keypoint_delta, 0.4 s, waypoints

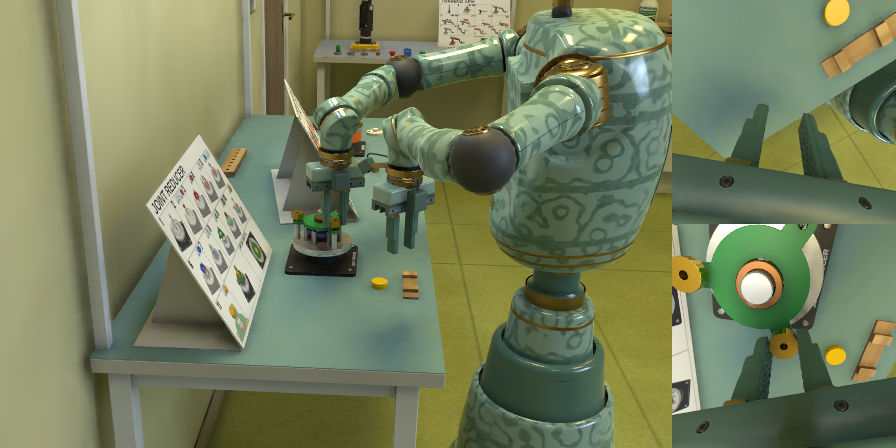R 7 601 1510, 0 100 1, 95 0 32, 25. L 128 573 1326, 0 100 1, 79 0 62, 30. Base. Camera 1538, 1 37 93, 100 -2 0

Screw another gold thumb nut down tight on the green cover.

R500500499524499526473499475 L500500500 B500500500
